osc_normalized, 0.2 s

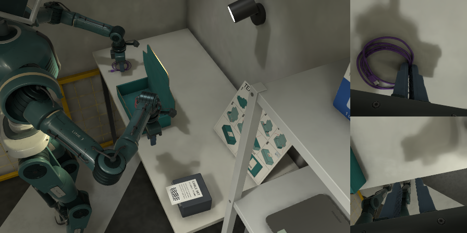R 408 -256 943, 1 0 -100, 1 -100 0, 24. L 464 317 832, 0 0 -100, -28 -96 0, 4. Base. Camera 124 -1141 2072, 27 62 -73, 92 -40 0

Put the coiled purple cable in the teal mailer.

[0.000, 0.000, 0.000, 0.000, 0.000, 0.000, 0.56, 0.000, 0.000, 0.025, 0.000, 0.000, 0.000, 0.94, 0.000, 0.000, 0.000]
